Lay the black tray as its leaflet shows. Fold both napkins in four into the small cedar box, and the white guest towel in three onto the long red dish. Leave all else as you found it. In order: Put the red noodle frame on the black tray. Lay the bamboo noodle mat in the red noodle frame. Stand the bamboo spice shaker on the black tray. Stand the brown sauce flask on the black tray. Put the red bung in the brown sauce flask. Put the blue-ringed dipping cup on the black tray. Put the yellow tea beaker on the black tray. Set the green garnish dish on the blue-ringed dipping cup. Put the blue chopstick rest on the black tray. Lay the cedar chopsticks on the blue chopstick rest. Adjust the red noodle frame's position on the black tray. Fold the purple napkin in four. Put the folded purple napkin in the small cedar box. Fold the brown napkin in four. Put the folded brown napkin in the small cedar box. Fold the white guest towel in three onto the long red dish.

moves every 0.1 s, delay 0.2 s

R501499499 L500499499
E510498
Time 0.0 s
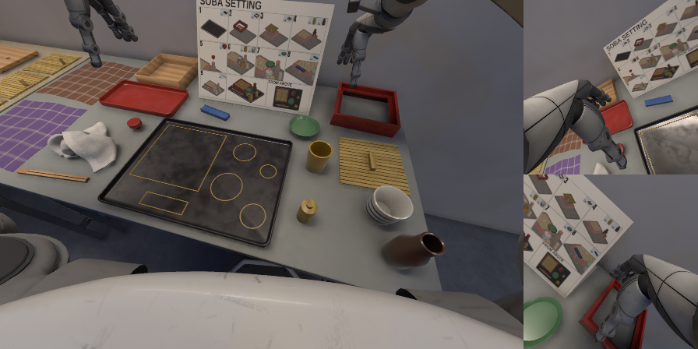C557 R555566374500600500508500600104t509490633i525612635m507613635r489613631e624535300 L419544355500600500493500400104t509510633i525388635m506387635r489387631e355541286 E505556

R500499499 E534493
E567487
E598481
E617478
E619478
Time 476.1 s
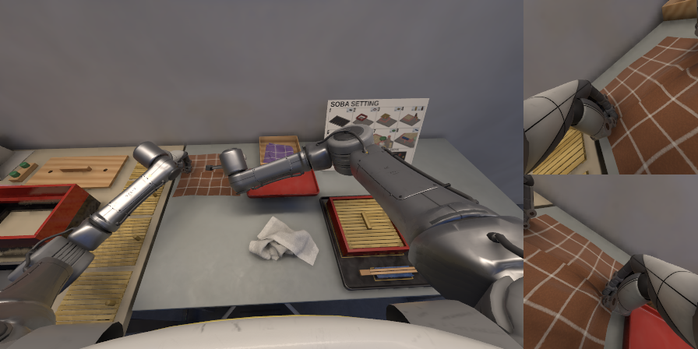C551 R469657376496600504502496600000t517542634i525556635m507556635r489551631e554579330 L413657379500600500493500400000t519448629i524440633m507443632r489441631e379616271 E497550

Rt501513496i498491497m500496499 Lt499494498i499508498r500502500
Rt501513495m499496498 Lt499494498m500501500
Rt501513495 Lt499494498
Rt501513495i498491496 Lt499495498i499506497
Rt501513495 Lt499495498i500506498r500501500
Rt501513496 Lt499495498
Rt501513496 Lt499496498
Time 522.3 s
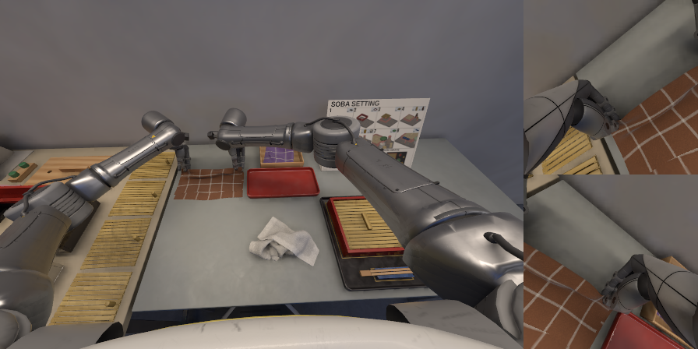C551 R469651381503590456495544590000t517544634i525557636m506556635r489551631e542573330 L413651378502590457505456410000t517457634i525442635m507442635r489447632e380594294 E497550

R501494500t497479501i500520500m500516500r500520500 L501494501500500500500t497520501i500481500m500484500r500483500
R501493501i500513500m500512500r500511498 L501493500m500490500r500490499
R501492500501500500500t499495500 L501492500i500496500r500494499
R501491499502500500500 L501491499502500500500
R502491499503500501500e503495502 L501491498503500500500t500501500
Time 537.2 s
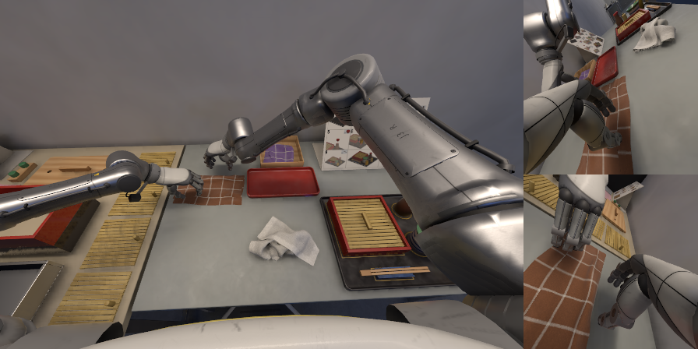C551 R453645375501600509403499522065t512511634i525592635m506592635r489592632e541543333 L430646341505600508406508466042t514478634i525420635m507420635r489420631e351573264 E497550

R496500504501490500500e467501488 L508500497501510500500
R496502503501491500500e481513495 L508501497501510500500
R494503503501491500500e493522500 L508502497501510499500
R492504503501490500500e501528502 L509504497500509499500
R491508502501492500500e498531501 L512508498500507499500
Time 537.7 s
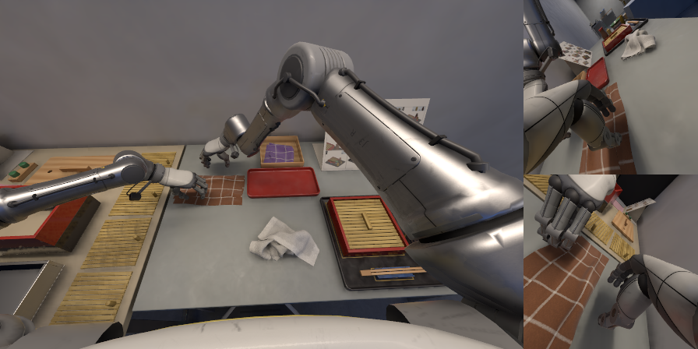C551 R449646379498599512400498504065t512511634i525592635m506592635r489592632e520537327 L434647340508599508402509485042t514478634i525420635m507420635r489420631e354574268 E497550

R490513501e495532499 L514512497e506508508
R489513499e495530497 L514512497500501499500e507511507
R491510499e495526497 L511510498e506511505
R496506499e498518497 L507506499
hold
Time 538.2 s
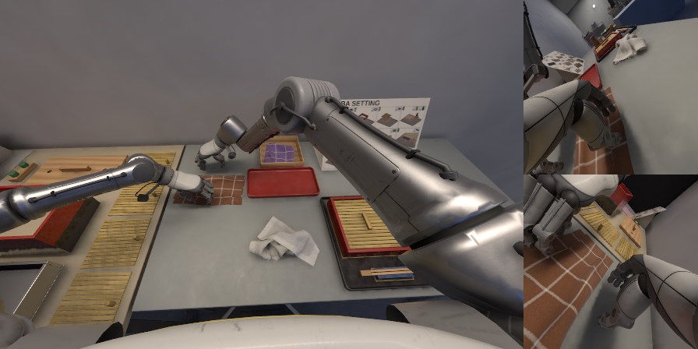C551 R443652380498599513400499493065t512511634i525592635m506592635r489592632e519550327 L440652338511599507401512495042t514478634i525420635m507420635r489420631e357579272 E497550

L502500499
hold
hold
hold
R501499498
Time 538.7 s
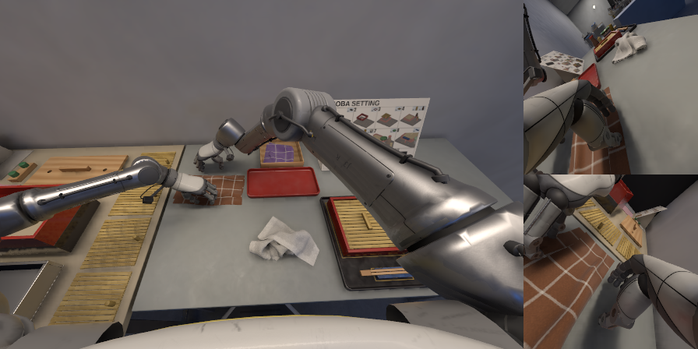C551 R442653381497599513400498493065t512511634i525592635m506592635r489592632e519554327 L441654339511599507401512495042t514478634i525420635m507420635r489420631e358580272 E497550

R501500498
R501502498e501511499 L501500499
R502502498501501500500e503510501 L501501499
R502501498e501508501
R502500498e501509501 L501500499501500499500
hold
R502499499 L501499498500500500500
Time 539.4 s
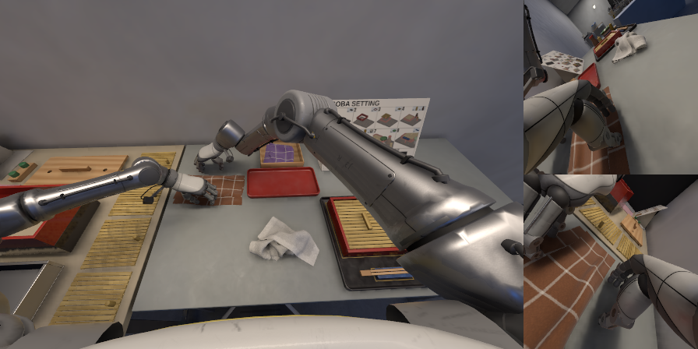C551 R441655380498599514400498494065t512511634i525592635m506592635r489592632e520556327 L441655339511599507401512495042t514478634i525420635m507420635r489420631e358581272 E497550

hold
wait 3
R502498498
hold
R502499498
hold
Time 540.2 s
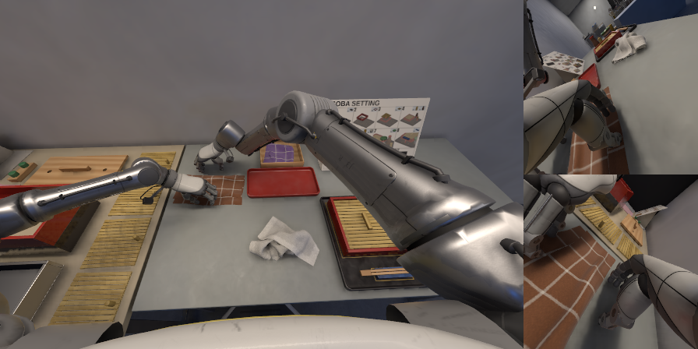C551 R441655380497599514400498494065t512511634i525592635m506592635r489592632e521556328 L441655338512599508401513495042t514478634i525420635m507420635r489420631e357581272 E497550

hold
hold
L501500499
hold
L501501499
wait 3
R502498496 Lt500501501
R502498493499500500500
R502499492e503503501
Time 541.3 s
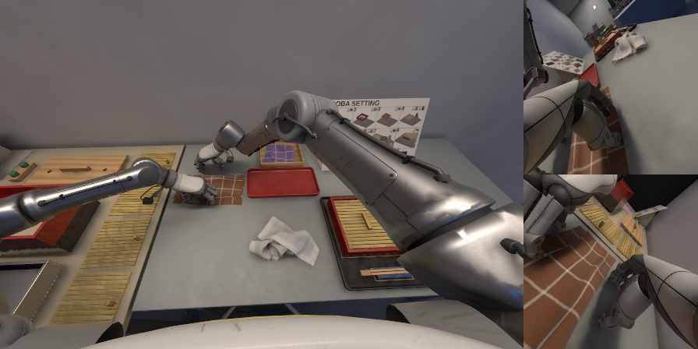C551 R442655380497599514400498494065t512511634i525592635m506592635r489592632e521556328 L441655339512599508401512495041t514478634i525420635m507420635r489420631e357581272 E497550

R501499493499500501500e505505501 Lt500502500
R502499493e505505502
R502499493498499501500e502504500
R502499493e502504500
R502499493499500500500e502504501
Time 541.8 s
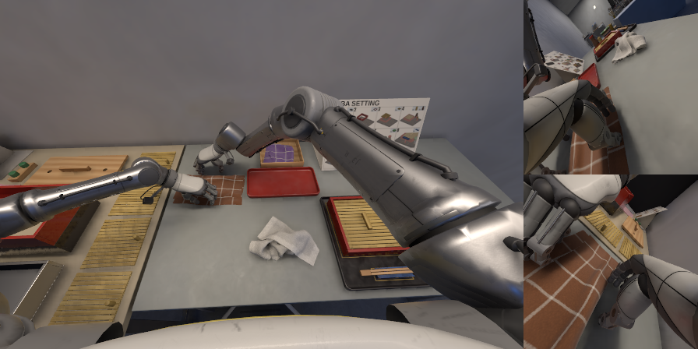C551 R442655377497599512400497494065t512511634i525592635m506592635r489592632e524556329 L441655339512599508401512495041t514478634i525420635m507420635r489420631e357581272 E497550

R502499493499500500500e503505501
R502499493
R502499493498500500500
R501499493
R501499492 Lt500502500
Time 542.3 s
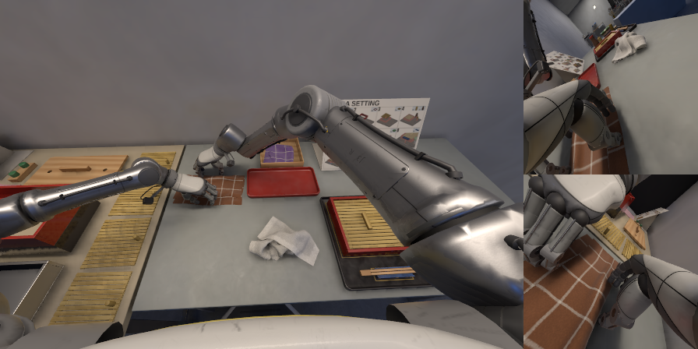C551 R442655373496599510400497494065t512511634i525592635m506592635r489592632e527556330 L441655339512599508401512495042t514478634i525420635m507420635r489420631e357581272 E497550

R501499493499500501500
R501499493498500501500
R502500493
R502499493499500500500 L501501499
R501499494
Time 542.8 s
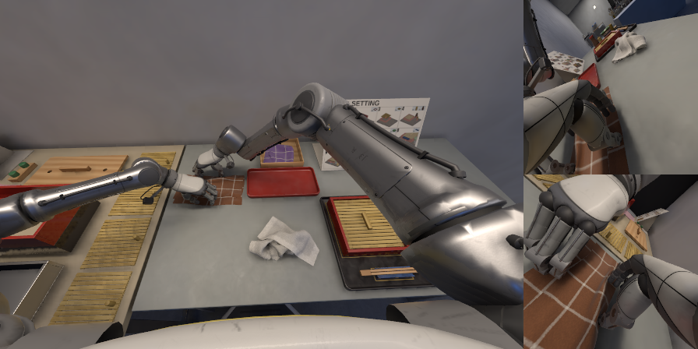C551 R442655370496600507400496494065t512511634i525592635m506592635r489592632e528555330 L441655339512599508401512495042t514478634i525420635m507420635r489420631e357581272 E497550

R501499493499500500500
R501499493498500500500
R502499496
hold
Lt499503501
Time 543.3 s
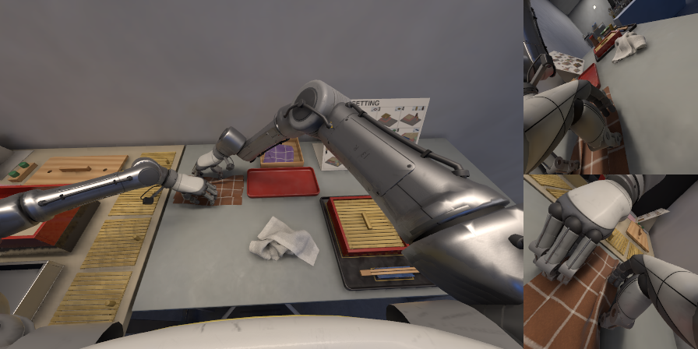C551 R442655367496600505400496494065t512511634i525592635m506592635r489592632e529554331 L441655339512599508401512495042t514478634i525420635m507420635r489420631e357581272 E497550

hold
hold
hold
R500500499
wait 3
R501498502t501504500i500497500m500498500r500498500 L501499500500500500500
R501498504t501507500i500494500m500494500r500494500 L501497501499500501500
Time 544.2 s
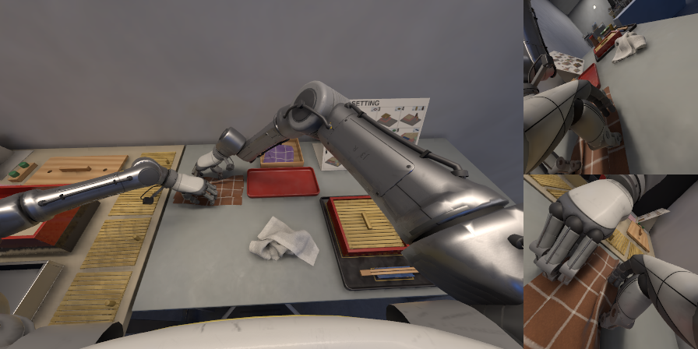C551 R442655367496600505400496494065t512511634i525592635m506592635r489592632e529554331 L441655339512599508401512495042t514478634i525420635m507420635r489420631e357581272 E497550

R501498505501500499500i500491500m500491500r500491500 L501494502499500502500t500502500
R501497506t501504500i500495500m500495500r500495500 L502491503499500503500t500499499
R501495508500501499500t501504500i500495500m500495500r500495500e493507498 L502492506499500503500t500498499
R500495508500501499500i500496500m500496500r500496500e494508497 L501494510499500503500t500498500
R500493507500500499500t500499500i500501500m500500501e495506497 L501496512499500503500t500499500
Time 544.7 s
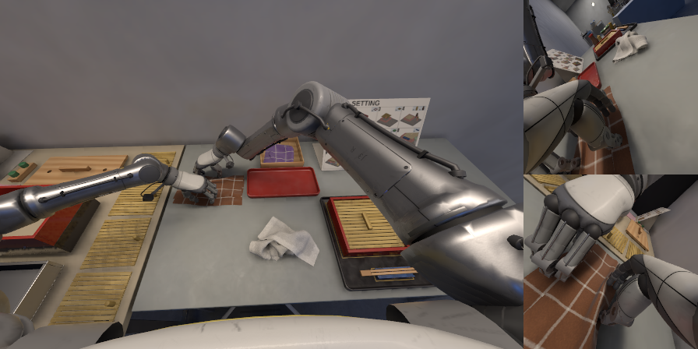C551 R442655369497600505400497494050t513517634i525584635m506584635r489584632e527554330 L441653340509599506401509495044t513480634i525420635m507420635r489420631e358579274 E497550

R499490505t501515497i500492499m500496499r500495500 L501496512499500503500
R499489503499500500500t500501500i500499500m500499500r500499500 L501497511499500503500
R500490500t500507499i500496500m500496499 L501497510
R501492500t499495501i500503500m500501500e500504500 L501498507500499502500
R501494500i500502500m500501500e500506500 L500498504
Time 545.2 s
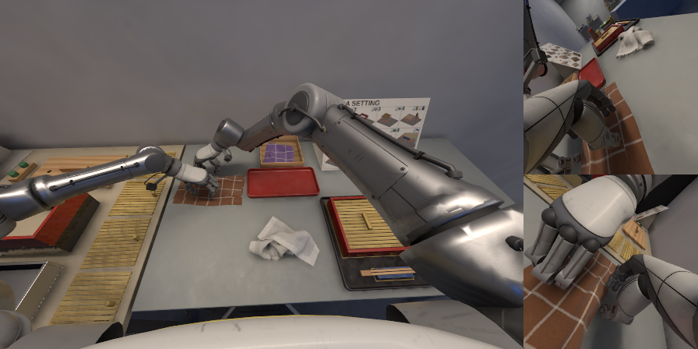C551 R441651373498600504400499494035t515527633i525577635m506579635r489578632e525554329 L441651346504600504400504495042t514478634i525420635m507420635r489420631e361579280 E497550

Re498507500 L501498502
hold
R501499498
hold
hold
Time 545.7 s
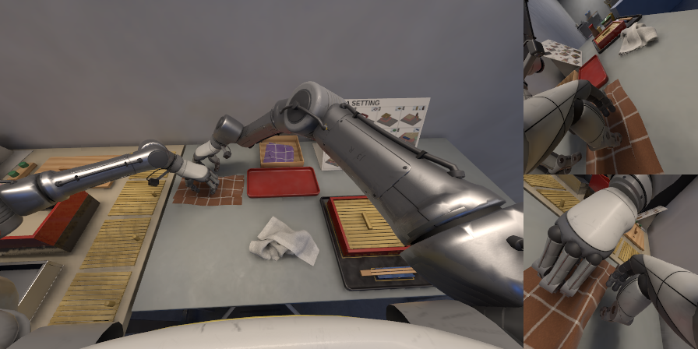C551 R441649374498600504400499494041t514522634i525580635m506580635r489580632e526554329 L441651348502600504400502494042t514478634i525420635m507420635r489420631e362578282 E497550

hold
hold
R502499498
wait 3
R501499498499501500500
L501500500500501500500
R501499499500502500500e502508499
R501500499500503500500 L501499500500501501500
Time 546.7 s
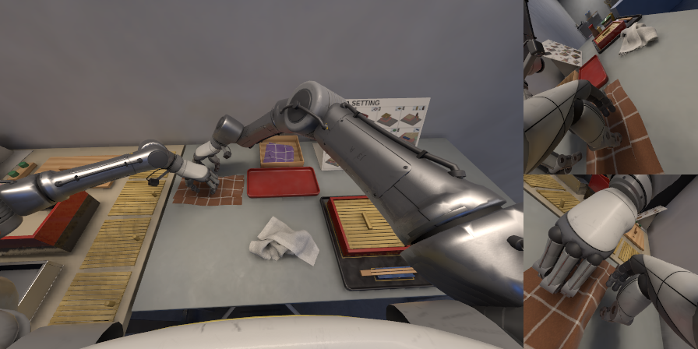C551 R441649373498600504400499495041t514522634i525580635m506580635r489580632e526554329 L441651348502600504400502494042t514478634i525420635m507420635r489420631e362578282 E497550

R502500498499503501500 L501499500500501501500
R502500498499503501500 L501500500499501500500
R501500499500504500500 L501500500499502500500
R501500499500504500500 L501500500
R501500498500503500500 L501500500500501501500
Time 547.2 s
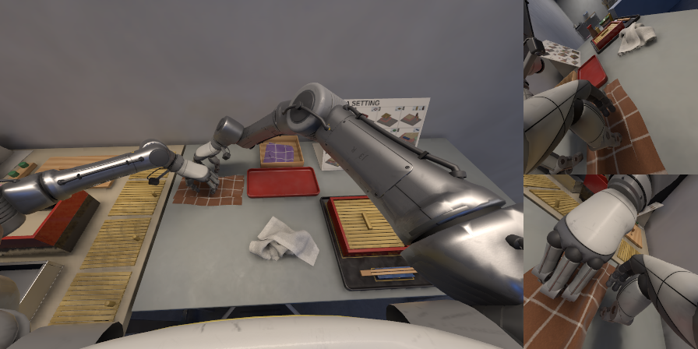C551 R441649373498600502400498500041t514522634i525580635m506580635r489580632e528555330 L441651349502600503400502496042t514478634i525420635m507420635r489420631e363579283 E497550

R502500498499503501500 L501500500500501501500
R502500499499504501500 L501499500500501500500
R502500499500504500500 L501499500500501500500
R501500498500504500500 L501500500500502500500
R501500498500503500500 L501500500
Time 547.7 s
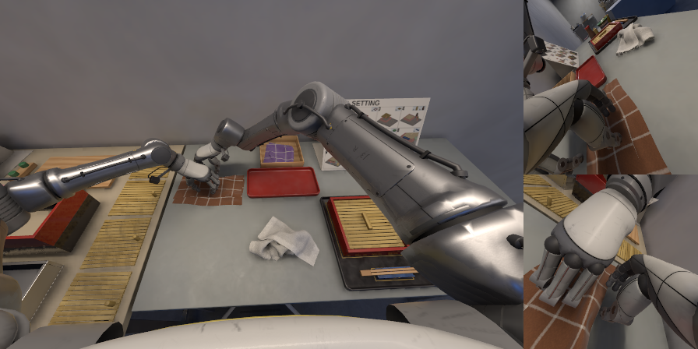C551 R441650373498600501400498507041t514522634i525580635m506580635r489580632e528555330 L441652350501600502400501499042t514478634i525420635m507420635r489420631e364579284 E497550

R501501498499503500500 L501500501499501501500
R501501499499504501500 L502501501
R501500499500504501500 L502502500500501500500
R501500498500503500500 L501502499
R501502497500503500500 L500502499
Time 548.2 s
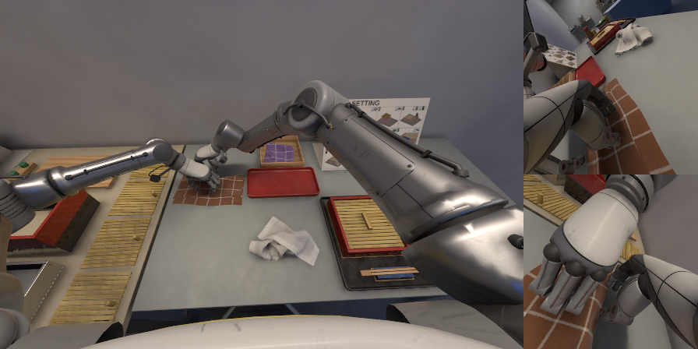C551 R441651373498600500401498514041t514522634i525580635m506580635r489580632e529554330 L441652350501600501400501501042t514478634i525420635m507420635r489420631e365580285 E497550

R501504497499503500500 L500503499
R502505498 L501503500
R501506499 L501502500
R501505499 L501501499
R501503498
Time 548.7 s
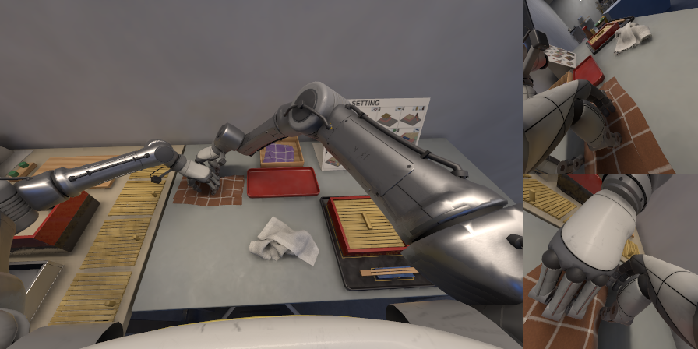C551 R441653372498600499402498519041t514522634i525580635m506580635r489580632e529555330 L441654351501600501400501502042t514478634i525420635m507420635r489420631e366581285 E497550

R502501498
L501499499
hold
hold
R501500499
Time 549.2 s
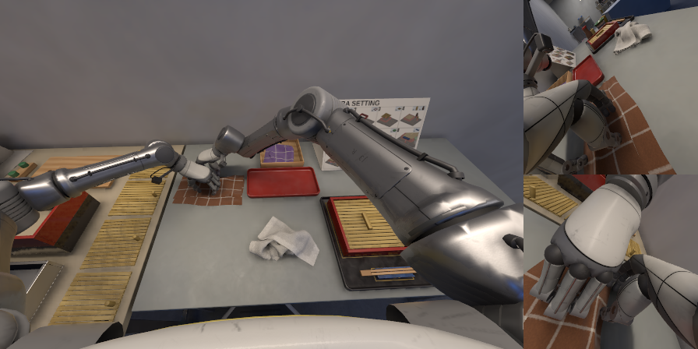C551 R441655372498600499402498519041t514522634i525580635m506580635r489580632e529557330 L441655351501600502400501502042t514478634i525420635m507420635r489420631e366581285 E497550

R501502499
R501503499
R501503499
R501505498
hold
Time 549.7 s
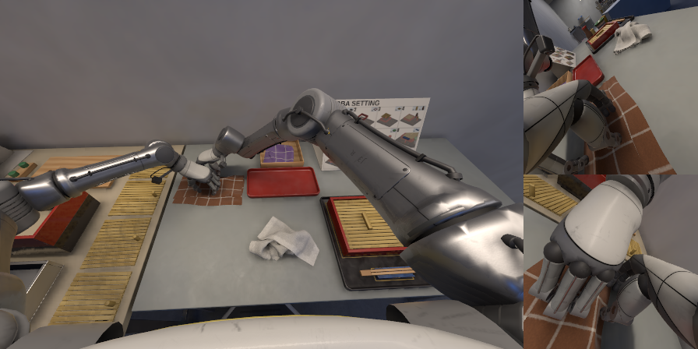C551 R441656373498600499402498519041t514522634i525580635m506580635r489580632e528558330 L441655351501600502400501502042t514478634i525420635m507420635r489420631e366581286 E497550

hold
R501504499
Rt500499500
hold
hold
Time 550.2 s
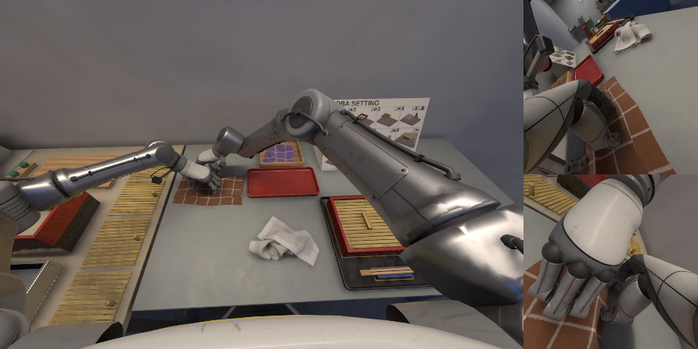C551 R441656373498600499402498519041t514522634i525580635m506580635r489580632e527558330 L441655351501600502400501502042t514478634i525420635m507420635r489420631e366581286 E497550

R501504498t500499501 L501500499
hold
hold
L501500500
L501501500
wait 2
R502504498
hold
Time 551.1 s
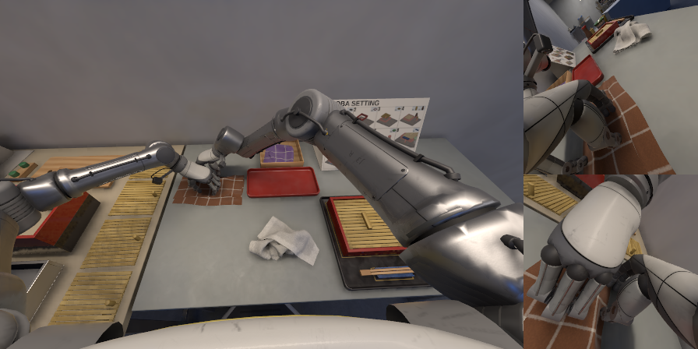C551 R441656373498600499402499519041t514522634i525580635m506580635r489580632e527558330 L441656351501600502400501502042t514478634i525420635m507420635r489420631e366582286 E497550

hold
L501499499
L501500497
Rt500498501 L500501496
L500501495
L501502495
R501504498 L501502495
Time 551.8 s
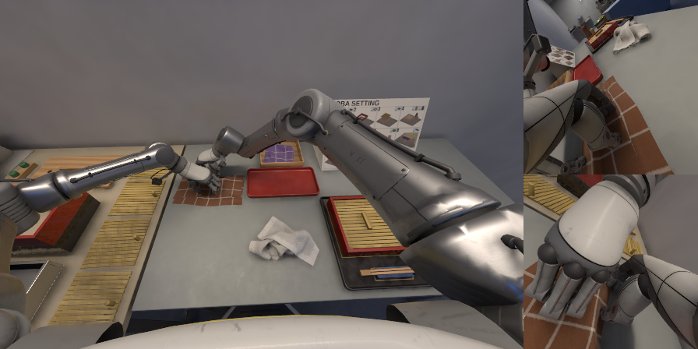C551 R441656373498600500402498519041t514522634i525580635m506580635r489580632e527558330 L441656350501600502400501502042t514478634i525420635m507420635r489420631e366582285 E497550

L500501495
Rt500497500 L500501495
L501502495
L501502495i500500501
L501501495t500499500
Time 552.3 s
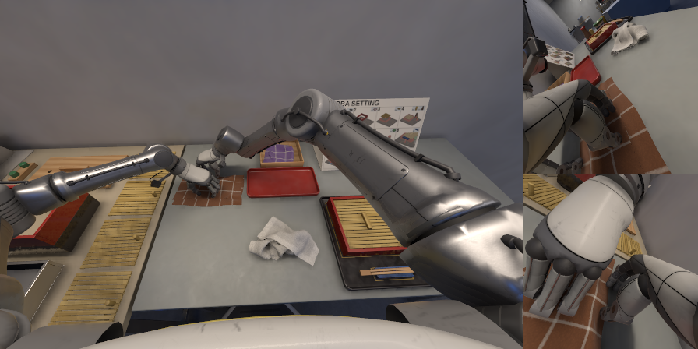C551 R441656373498600500402498519041t514522634i525580635m506580635r489580632e527558330 L441656348501600502400501502042t514478634i525420635m507420635r489420631e365582284 E497550

L500502494
hold
L500502497
hold
Li501499500
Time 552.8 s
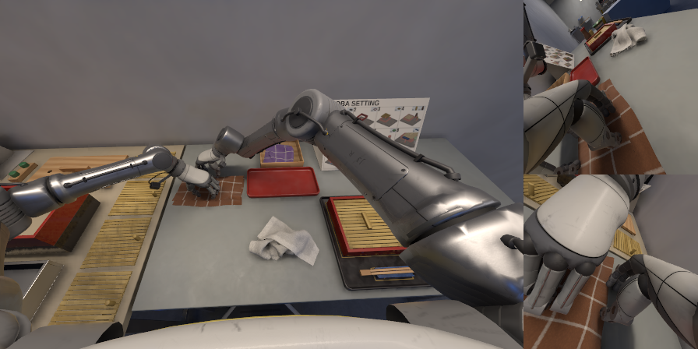C551 R441656373498600500402498519042t514522634i525580635m506580635r489580632e527558330 L441656346502600502400502501041t514478634i524421636m507420635r489420631e364581283 E497550

hold
R502503498501499501500 L501501498t500501500
R502502498 L501500498501500501500i501499500
R502500498500498502500 L501499498
R502498498501497502500 L500497498502500500500
R502496497501496501500 L500495498502500500500
R502496495500496501500 L501495497503500500500
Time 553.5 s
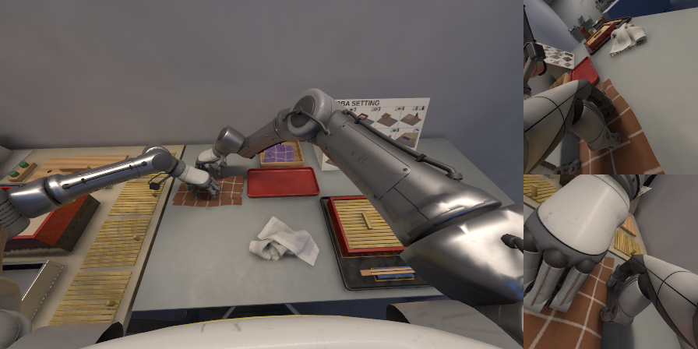C551 R441656372497600500402497517042t514522634i525580635m506580635r489580632e528558330 L441656346501600503400501501042t514479634i525420636m507420635r489420631e363581282 E497550

R502497495499496501500t500501500 L501497496503500500500
R502498495499496501500 L501498495503500500500i499500500
R501498495499496501500 L501498495503500500500
R501499494499496500500 L500499494503500500500
R501499494499496500500 L500500494503500500500
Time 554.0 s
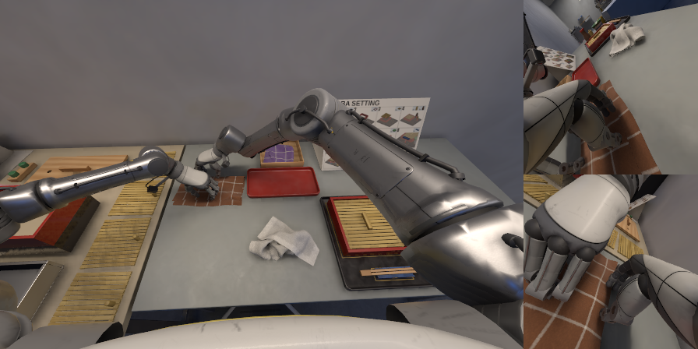C551 R441655370496600499401496510043t514521634i525580635m506580635r489580632e530558330 L441654344501600508400501501042t514479634i525420636m507420635r489420631e361580279 E497550

R501499494499496501500 L501499495503500500500
R501500495499496501500 L501500495502500500500
R502501496499497500500 L501502496502500500500
R502502496499498500500 L501503497
R501502497 L501502498
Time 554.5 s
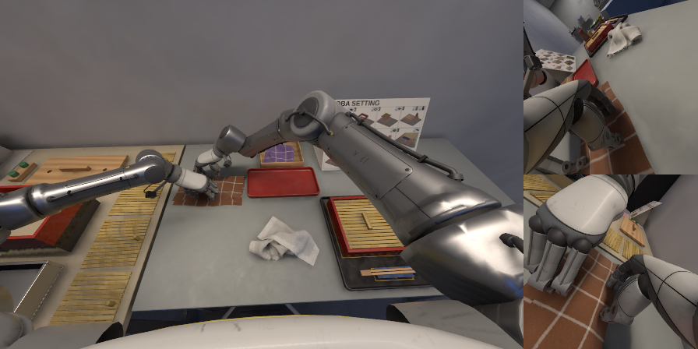C551 R441655368495600497400495502043t514521634i525580635m506580635r489580632e530560330 L440654342501599513400501501042t514479634i524420636m507420635r489420631e359580276 E497550

R501502498 L501501499
Rt500501499
L501500499
Rt500501500
Rt500502500
L501500499
R501502499 L501501499i501501500
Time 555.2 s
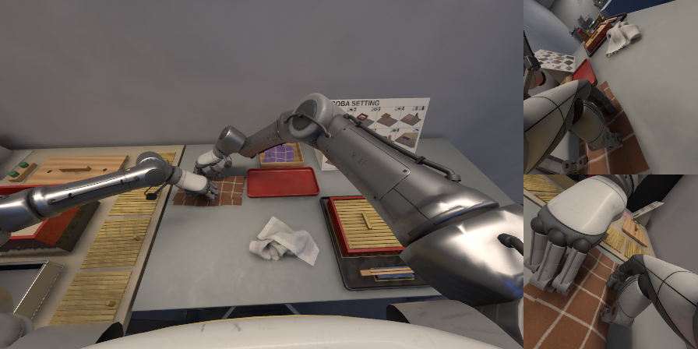C551 R441656368496600496400496501042t514521634i525580635m506580635r489580632e529561330 L440656342502599514400501501042t514479634i524420636m507420635r489420631e359581276 E497550

L501502500
R501503498 L500503500
hold
Rt500501501
Rt500501501
hold
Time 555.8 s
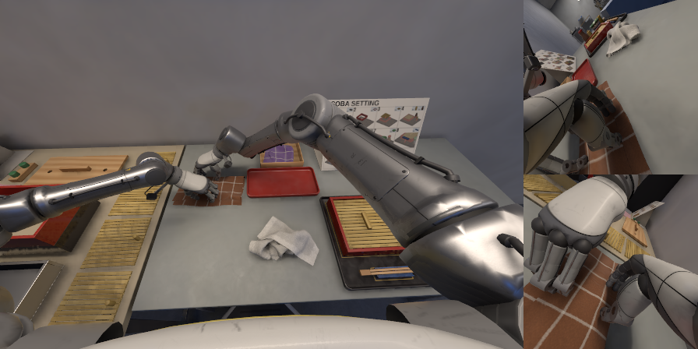C551 R441656368496600497400496501041t514522634i525580635m506580635r489580632e529561330 L440656343502599514400502501042t514479634i525421635m507420635r489420631e359581276 E497550

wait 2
R501504499500500500500
L500503499500500500500
R500503498500500499500
L500503499500501500500i499500500
R500503499500500500500 Lt500499500
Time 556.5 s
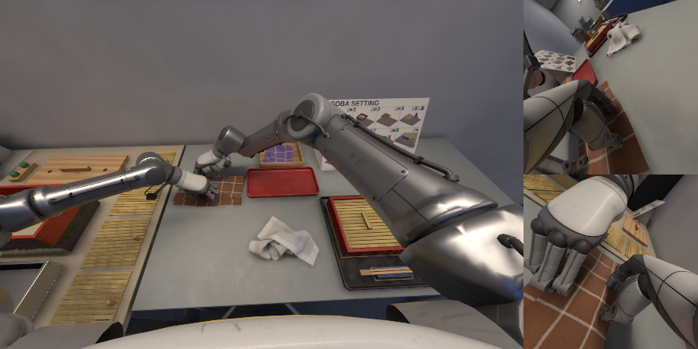C551 R441656368497600497400497501041t514522634i525580635m506580635r489580632e528561330 L440656343503599514400503501042t514479634i525421635m507420635r489420631e359582276 E497550

R501503499
hold
hold
Rt500500499 Li501500500
hold
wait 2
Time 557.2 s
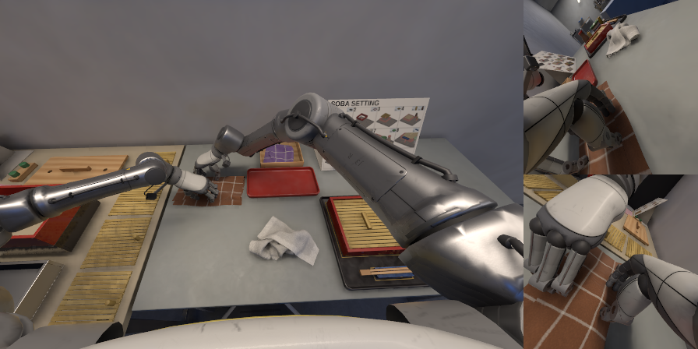C551 R441656368499600497400499501042t514522634i525580635m506580635r489580632e527560330 L440656343503599514400503502042t514478634i525420635m507420635r489420631e359581276 E497550

R501503498 Li500501500m500501500r500501500
R500503498t500501501 L499503499t501496500i500505500m500505500r500505500
R499503499m500500501 L498503499t501492500i500508500m500508500r500508500
R498503499 L497503499t502490500i500511500m500510500r500510500
R498503499 L497503499t502490500i500512500m500511500r500510500
R498504499 L497503499t502490500i500512500m500507500
R498504499t501503500m500501500 L497503500t501492500i500505500m500505500r500505500
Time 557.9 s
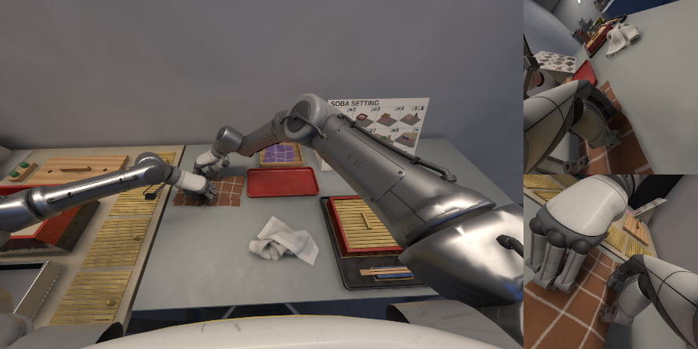C551 R440656368499600497400499501043t514520634i525580635m506579635r489580632e526560330 L439656343503599514400503502028t515472634i525427635m507429635r489428631e359581276 E497550

R498503498 L496503500t500498500i500505500m500503500r500504500
R497503498t501504500 L496503499t500499500i500501500m500501500
R497503499500500502500 L496503499t501492498i499507498m500503499r500505500
R497504499 L496503499t502482494i499511496m500506498r500505500
R498504498 L496503500t502477491i498514495m499507497r500505500
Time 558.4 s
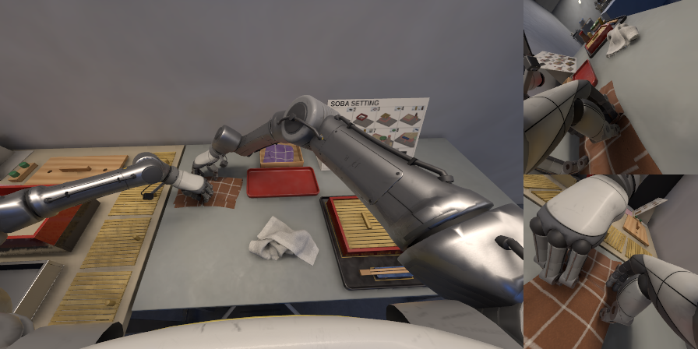C551 R438656368499600497400499501043t514521634i525580635m506580635r489580632e524561329 L438656343504599514400503502010t516463634i525437636m507437635r489437631e358581275 E497550

R498504498 L497502500t501483493
R498504499 L497502499t501485494i498510497r500502500
R498504499 L497503499t501488495i499508497m500503499
Lt500491497i499507498r500501500
R501503498 Lt500494498i500505499m501501500
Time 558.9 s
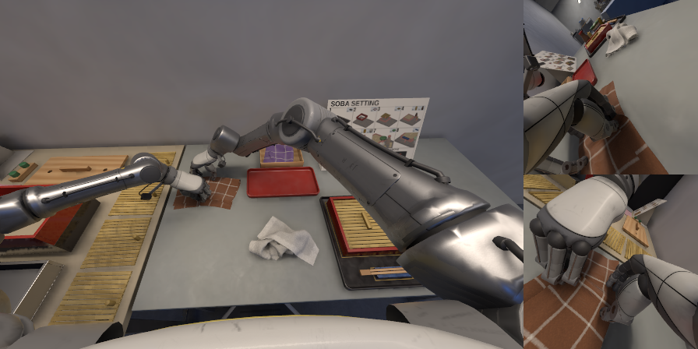C551 R437656368498600497400498501042t514522634i525580635m506580635r489580632e523562328 L436656343503599514400503502000t518456633i524441635m506441634r489444631e358580274 E497550

Rt500503499 Lt500497499i500503499r500501500
Lt500499499
Lt499500500i500502500m500501500
Rt500501500 Lt499501500i500501500m500500501
R501503499t500500501
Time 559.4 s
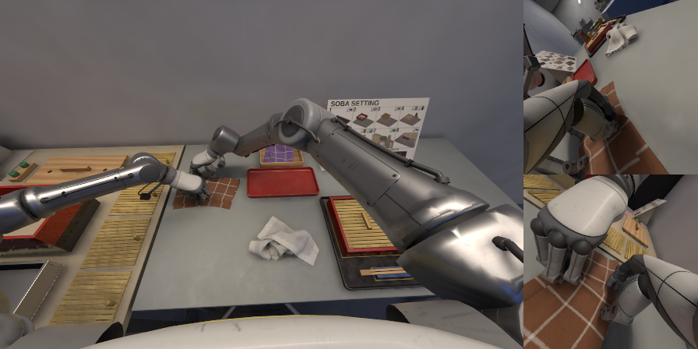C551 R436656368498600497400498501040t514524634i525580635m506580635r489580632e523562328 L436656343503599514400503502000t517457633i524442634m507441634r489445631e358580274 E497550

Rt500499501 Lt500501501
Li500499501
Lm500499500
Rt500498500 Lm499500500r500501500
Li501500500m500501500
Lr500501500
Rt500498501
Rt499497501
L500504499
R501503499
hold
Rt499496500
R502503499
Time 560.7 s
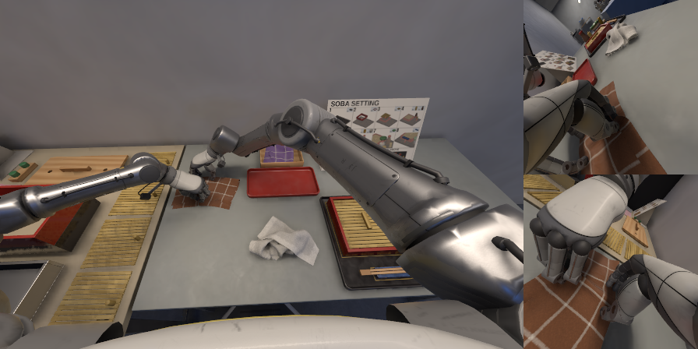C551 R436656368498600497400498501041t514523634i525580635m506580635r489580632e523562328 L436656343503599514400503502000t517459634i525443635m507441636r489446631e358580274 E497550

hold
hold
hold
hold
Rt499496501
hold
hold
hold
Rt499495501
hold
Rt499495500
hold
Rt499495500
hold
hold
R502503499
hold
hold
hold
hold
hold
Rt499495501
hold
hold
hold
hold
hold
hold
hold
R502503499
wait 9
Rt499496500
hold
hold
R502502499
hold
R502503499
hold
hold
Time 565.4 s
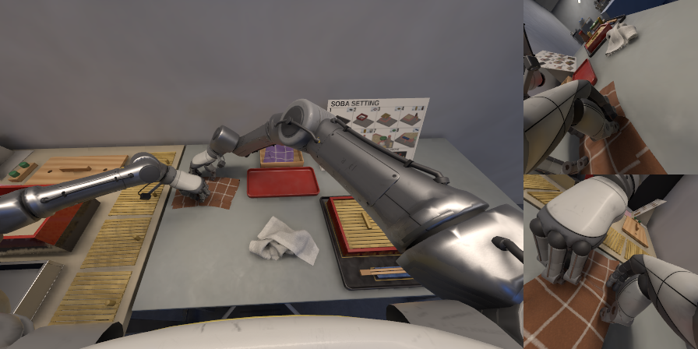C551 R436656368497600497400497501042t514521634i525580635m506580635r489580632e523562328 L436656343503599514400503502000t517459634i525443635m507441636r489446631e358580274 E497550

R501499499t499493501i500503501m500503500r500504500
R502499499t499492501i500504501m500504500
R502498499t499493500i500503500e504506500
R502496499t500499500
Rt500502500
Rt501504500
hold
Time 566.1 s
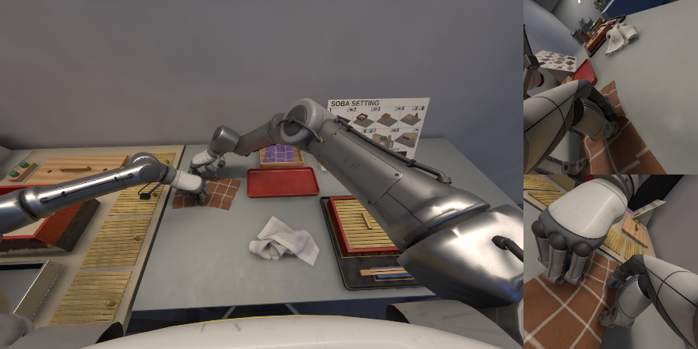C551 R436655368497600497400497501054t512514635i525583636m506584636r489584632e525562329 L436656343503599514400503502000t517459634i525443635m507441636r489446631e358580274 E497550

hold
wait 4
Rt501504500i500497500m500496500r500497500
R501500499t500507499m500498500
Rt502521495i499489498m500494498
R500500499t500501500i500498500m500498500
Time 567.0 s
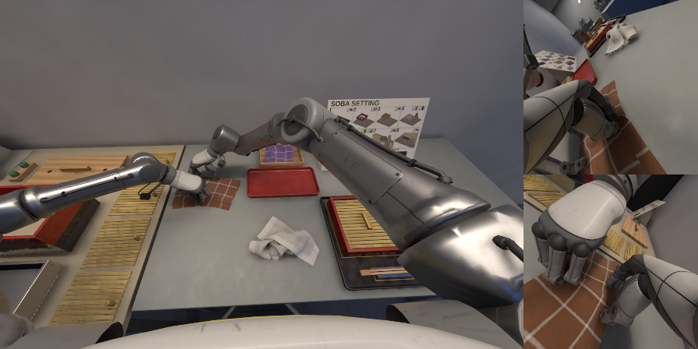C551 R436655368497600497400497501046t513520634i525582635m506582636r489582632e525562329 L436656343503599514400503502000t517459634i525443635m507441636r489446631e358580274 E497550

R500500499499500500500
R501500499m500501501
hold
hold
hold
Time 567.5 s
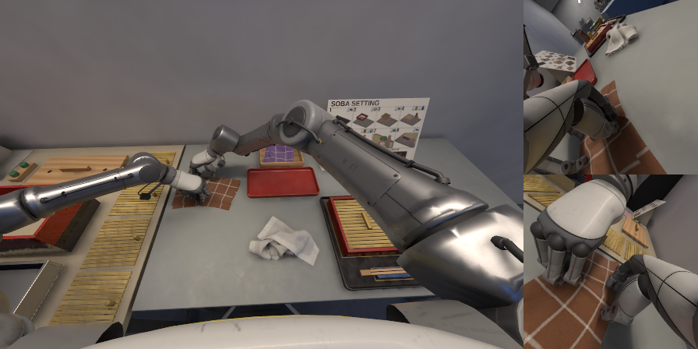C551 R436655368497600496400497501041t514522634i525579635m506579635r489581632e524563328 L436656343503599514400503502000t517459634i525443635m507441636r489446631e358580274 E497550

hold
R501500499
R501502499
R501503499
R501503499
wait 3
